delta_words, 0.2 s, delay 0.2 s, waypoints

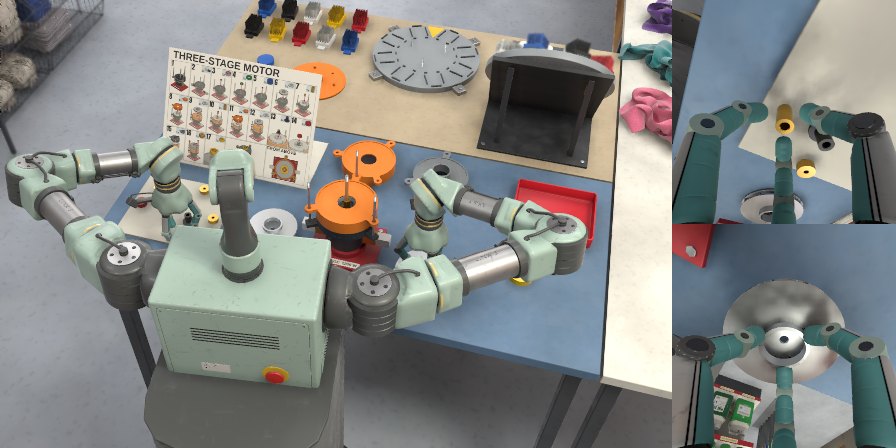R 191 1324 1090, 0 100 0, 96 0 -29, 43, tips 0 -29 145, 25 15 145, -26 16 145. L -390 1372 1251, 0 100 0, -70 0 72, 35, tips 0 26 146, 22 -13 146, -22 -13 146. Base. Camera 2211, 0 74 68, 100 0 0

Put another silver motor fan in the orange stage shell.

R left 3 up 116 away 2 tipaway 0 close 15t500526488i470482482m531481482 L right 0 tipaway 0 close 1t500499500i500500500m500500500 B500500500
